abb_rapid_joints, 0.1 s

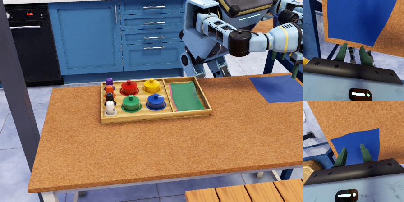R joints 119 18 -81 80 -93 98 -92, 568 -71 136, 0 0 -100, -43 -90 0, 41. L joints 120 17 -82 115 93 -97 72, 388 15 134, 1 -1 -100, -44 -90 0, 38. Torso joints 369. Base. Camera 1203 -1334 838, -68 46 -57, 56 83 0
T_ROB_R: MoveAbsJ [118.9,17.8,-80.8,79.8,-92.7,98.5,-92.5], vmax, fine, tool0;
T_ROB_R: g_MoveTo 41.1;
T_ROB_L: MoveAbsJ [119.8,17.2,-82.4,114.8,92.7,-96.7,71.5], vmax, fine, tool0;
T_ROB_L: g_MoveTo 38.3;
Set_torso [369.1];
Set_base [0.0,0.0,0.0];

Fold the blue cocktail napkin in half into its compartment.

T_ROB_R: MoveAbsJ [118.7,17.8,-80.8,79.8,-92.8,98.3,-92.5], vmax, fine, tool0;
T_ROB_L: MoveAbsJ [119.6,17.3,-82.5,114.9,92.5,-96.6,71.5], vmax, fine, tool0;
